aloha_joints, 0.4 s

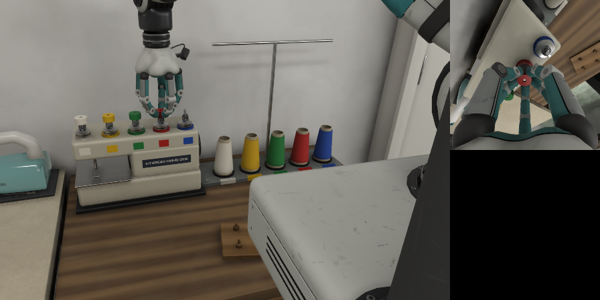R joints -22 49 69 0 62 -145, 678 254 228, -1 0 -100, -97 22 0, 21, tips 0 -19 146, 16 -6 147, 11 14 147, -11 16 146, -20 -6 147. Torso joints 748. Base. Camera -156 340 524, 86 -26 -44, -28 -96 2
[-0.388, 0.855, 1.207, 0.002, 1.083, -2.527, 0.13, 0.000, -0.019, 0.146, 0.016, -0.006, 0.147, 0.011, 0.014, 0.147, -0.011, 0.016, 0.146, -0.020, -0.006, 0.147, 0.748, 0.000, 0.000, 0.000]

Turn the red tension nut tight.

[-0.388, 0.854, 1.208, -0.001, 1.082, -1.652, 0.04, 0.000, -0.011, 0.142, 0.005, -0.002, 0.140, 0.003, 0.005, 0.140, -0.004, 0.005, 0.140, -0.007, -0.003, 0.140, 0.748, 0.000, 0.000, 0.000]
